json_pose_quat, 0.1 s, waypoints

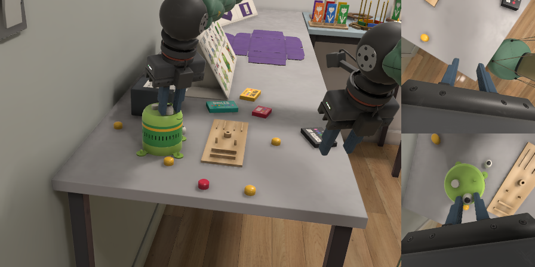R 879 11 109, 12 -23 -97, -89 -46 0, 24. L 576 192 118, 6 -37 -93, -98 -18 0, 38. Camera 863 858 474, -6 -89 -45, -100 4 4
{"right": {"position": [0.879, 0.011, 0.109], "rotation": [0.067, 0.848, -0.514, 0.109], "gripper": 0.024}, "left": {"position": [0.576, 0.192, 0.118], "rotation": [0.124, 0.753, -0.629, 0.145], "gripper": 0.038}}

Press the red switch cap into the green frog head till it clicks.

{"right": {"position": [0.879, 0.011, 0.121], "rotation": [0.065, 0.850, -0.511, 0.110]}, "left": {"position": [0.577, 0.192, 0.118], "rotation": [0.121, 0.755, -0.628, 0.143]}}
